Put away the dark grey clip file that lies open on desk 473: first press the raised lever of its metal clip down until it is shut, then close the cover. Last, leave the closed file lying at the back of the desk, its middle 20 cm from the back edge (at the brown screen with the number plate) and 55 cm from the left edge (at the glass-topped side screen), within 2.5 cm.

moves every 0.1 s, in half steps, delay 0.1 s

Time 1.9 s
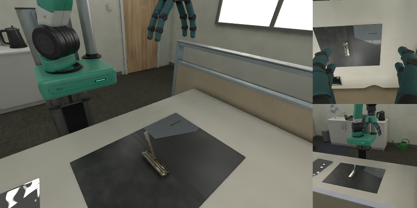C532 R513522385500600500579500561126t518426647i518574647m482574647r482426647e441443402

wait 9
R498502499500502500500t500501500i500499500m500499500r500501500
R494514493500510500500t500512500i500488500m500488500r500512500
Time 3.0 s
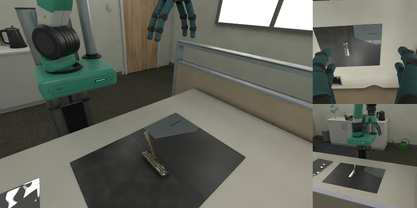C532 R513522385500600500579500561126t518426647i518573647m482573647r482427647e441443402

R489530485500520500500
R484544476500528500500t500510499i500490499m500490499r500510499
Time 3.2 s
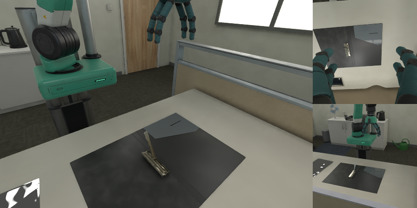C532 R512525383500600500583500555112t518436647i518564647m482564647r482436647e441443401

R482552471500534500500t500506499i500490499m500490499r500510499
R480556470500538500500t500506500i500489500m500489500r500511500
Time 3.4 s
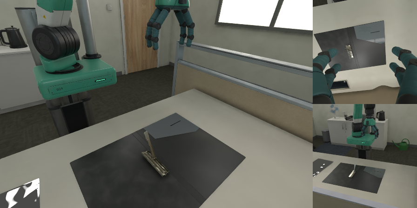C532 R510531380500600500589500545103t518440646i518559647m482559647r482441647e441444400

R479556472500536500500t500506500i500488500m500488500r500512500
R479554472500536500500t500506500i500488498m500488498r500512498
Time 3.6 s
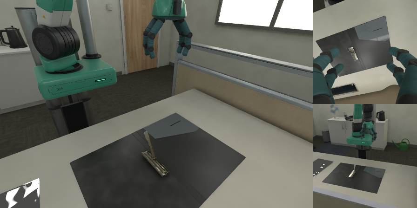C532 R508537377500600500595500532092t518444647i518551647m482551647r482449647e442444398

R480554470500538500500t500507500i500488494m500488494r500512494
R480556470500538500500t500508500i500487488m500487488r500513488
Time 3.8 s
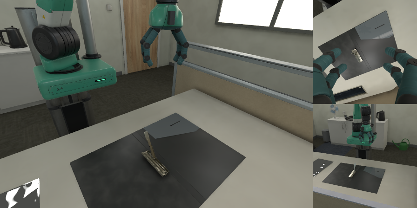C532 R506541375500600500598500522083t518447646i518545645m482545645r482455645e442444398

R479556472498536499500t500509499i500487486m500487486r500513486
R479556472498536499500t500509495i500489490m500489490r500511490
